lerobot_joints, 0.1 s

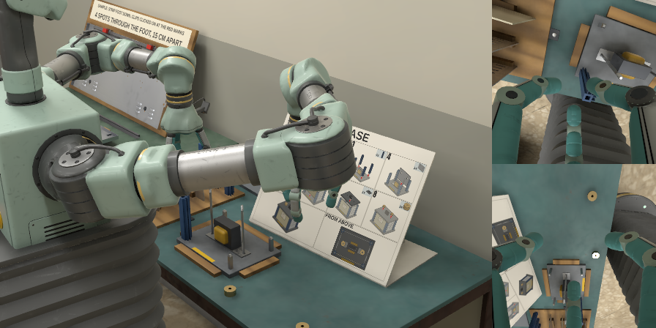R joints 106 47 -97 111 -114 110 52, 457 -228 247, 1 1 -100, -91 41 0, 78, tips 0 -47 147, 41 23 147, -40 23 147. L joints 91 47 -88 121 -124 111 1, 421 197 180, 1 -2 -100, 79 -61 2, 34, tips 0 25 147, 21 -12 147, -22 -12 147. Torso joints 378. Base. Camera -308 -1259 909, 48 78 -41, 84 -54 -3
{"right_j1.pos": 106.4, "right_j2.pos": 47.1, "right_j3.pos": -96.9, "right_j4.pos": 111.4, "right_j5.pos": -113.6, "right_j6.pos": 109.9, "right_j7.pos": 52.1, "right_grip.pos": 55, "right_thumb_x.pos": 0.0, "right_thumb_y.pos": -47.0, "right_thumb_z.pos": 146.6, "right_index_x.pos": 40.8, "right_index_y.pos": 23.4, "right_index_z.pos": 146.7, "right_middle_x.pos": -40.0, "right_middle_y.pos": 23.2, "right_middle_z.pos": 146.6, "left_j1.pos": 90.9, "left_j2.pos": 46.7, "left_j3.pos": -88.0, "left_j4.pos": 121.4, "left_j5.pos": -124.5, "left_j6.pos": 110.7, "left_j7.pos": 1.3, "left_grip.pos": 24, "left_thumb_x.pos": 0.0, "left_thumb_y.pos": 25.0, "left_thumb_z.pos": 146.7, "left_index_x.pos": 21.4, "left_index_y.pos": -12.3, "left_index_z.pos": 146.6, "left_middle_x.pos": -21.8, "left_middle_y.pos": -12.4, "left_middle_z.pos": 146.7, "t1.pos": 378.1, "forward.pos": 0.0, "left.pos": 0.0, "turn_left.pos": 0.0}

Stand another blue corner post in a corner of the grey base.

{"right_j1.pos": 106.4, "right_j2.pos": 47.1, "right_j3.pos": -96.9, "right_j4.pos": 111.3, "right_j5.pos": -113.6, "right_j6.pos": 109.9, "right_j7.pos": 52.1, "right_grip.pos": 55, "right_thumb_x.pos": 0.0, "right_thumb_y.pos": -47.5, "right_thumb_z.pos": 146.7, "right_index_x.pos": 41.5, "right_index_y.pos": 24.1, "right_index_z.pos": 146.9, "right_middle_x.pos": -40.8, "right_middle_y.pos": 23.9, "right_middle_z.pos": 146.6, "left_j1.pos": 94.0, "left_j2.pos": 51.3, "left_j3.pos": -91.6, "left_j4.pos": 108.8, "left_j5.pos": -122.8, "left_j6.pos": 109.9, "left_j7.pos": -16.1, "left_grip.pos": 24, "left_thumb_x.pos": 0.0, "left_thumb_y.pos": 25.8, "left_thumb_z.pos": 146.2, "left_index_x.pos": 21.7, "left_index_y.pos": -12.3, "left_index_z.pos": 146.7, "left_middle_x.pos": -21.9, "left_middle_y.pos": -12.5, "left_middle_z.pos": 146.8, "t1.pos": 378.0, "forward.pos": 0.1, "left.pos": 0.1, "turn_left.pos": 0.0}
